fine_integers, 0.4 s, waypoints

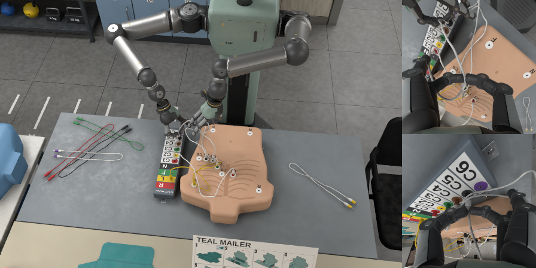R 481 -249 74, 26 41 -87, -83 56 1, 1, tips 0 -11 130, 23 78 145, 0 8 132, -23 85 143. L 517 -108 209, 2 -16 -99, -51 85 -14, 0, tips 0 2 126, 23 -78 145, 0 -13 127, -23 -77 145. Base. Camera 1559 21 1571, -59 -9 -81, -13 99 -2
48140,-24900,7384,-12507,23694,3427,74,0,-1060,12952,2303,7759,14474,0,784,13172,-2303,8464,14273,51683,-10757,20866,8313,-29918,2450,0,0,178,12644,2303,-7790,14490,0,-1299,12722,-2303,-7718,14543,0,0,0

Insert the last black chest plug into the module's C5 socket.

48196,-24884,7334,-12504,23685,3429,1402,0,-1666,12952,2303,9807,13278,0,1580,13017,-2303,9764,13373,51722,-10767,20822,8316,-29915,2448,0,0,-595,12099,2303,-7842,14450,0,99,12014,-2303,-7756,14493,0,1,0
